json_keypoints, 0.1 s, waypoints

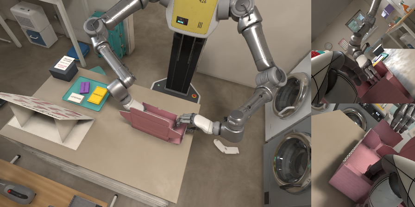R 642 -114 19, 7 0 -100, 6 100 1, 35, tips 14 25 134, 25 76 135, 7 77 135, -11 77 131. L 649 137 107, 8 -58 -81, 12 82 -57, 48, tips 13 -17 134, 25 -82 135, 6 -82 135, -11 -82 132. Base. Camera 1080 91 896, -53 -14 -84, -32 94 5
{"right": {"points": [634.2, -114.8, 138.7, 640.8, -141.9, 18.8, 644.0, -86.8, 19.2], "thumb": [14.4, 25.1, 133.9], "index": [24.6, 76.1, 135.1], "middle": [6.7, 76.8, 134.8], "ring": [-11.3, 77.2, 131.3]}, "left": {"points": [639.2, 206.6, 204.4, 652.8, 165.2, 87.5, 644.4, 109.6, 126.0], "thumb": [13.1, -17.4, 134.1], "index": [24.7, -81.8, 135.2], "middle": [6.1, -81.6, 135.5], "ring": [-11.2, -82.3, 131.6]}, "base": [0.0, 0.0, 0.000]}

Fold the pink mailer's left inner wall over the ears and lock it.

{"right": {"points": [633.0, -114.3, 129.1, 639.8, -145.7, 9.3, 643.1, -83.2, 9.4], "thumb": [14.6, 25.3, 134.0], "index": [26.0, 91.7, 136.6], "ring": [-11.2, 76.3, 131.2]}, "left": {"points": [640.0, 143.2, 214.4, 653.7, 104.9, 95.4, 644.6, 43.4, 138.1], "thumb": [12.0, -12.9, 134.1], "index": [24.7, -86.6, 135.2], "middle": [6.1, -87.5, 135.5], "ring": [-11.2, -88.0, 131.6]}, "base": [-0.1, 0.5, 0.000]}
